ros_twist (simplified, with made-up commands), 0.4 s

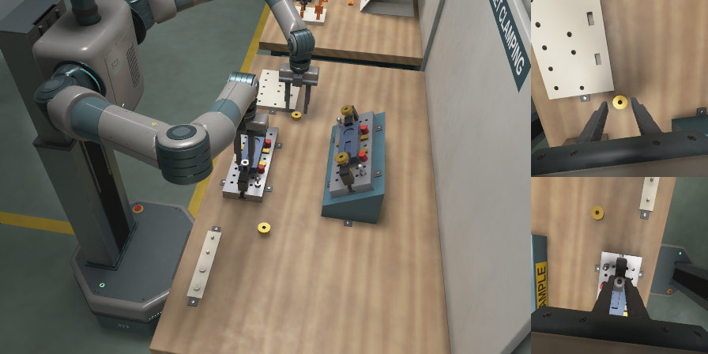R 496 -104 967, 0 0 -100, -100 0 0, 24. L 604 256 897, 0 0 -100, 100 0 0, 53. Base. Camera 720 -1077 1936, -11 68 -72, 98 17 1

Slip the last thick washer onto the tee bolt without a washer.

right_twist: {linear: {x: -0.001, y: -0.005, z: -0.002}, angular: {x: 0.00, y: 0.00, z: 0.00}}
right_gripper: {position: 0.000}
left_twist: {linear: {x: 0.001, y: -0.004, z: 0.002}, angular: {x: 0.00, y: 0.00, z: 0.00}}
left_gripper: {position: 0.053}
cmd_vel: {linear: {x: 0.000, y: 0.000}, angular: {z: 0.000}}
